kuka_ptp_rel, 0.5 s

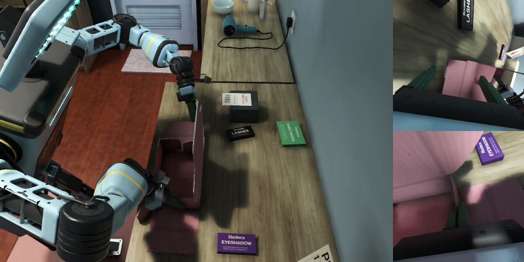R joints 125 29 -127 124 -150 68 -61, 500 -117 29, 66 6 -75, 2 -100 -7, 2. L joints 94 67 -82 106 -75 43 -150, 518 248 56, 27 -63 -73, -2 -76 65, 100. Torso joints 397. Base. Camera 616 -687 914, -7 71 -70, 100 7 -3

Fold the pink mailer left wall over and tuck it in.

R: PTP_REL {A1 0.33, A2 -1.44, A3 -0.19, A4 -0.72, A5 1.71, A6 1.21, A7 -1.06}
R: GRIP(0.0)
L: PTP_REL {A1 4.28, A2 -2.49, A3 -3.06, A4 3.00, A5 -4.79, A6 -0.82, A7 8.52}
L: GRIP(57.5)
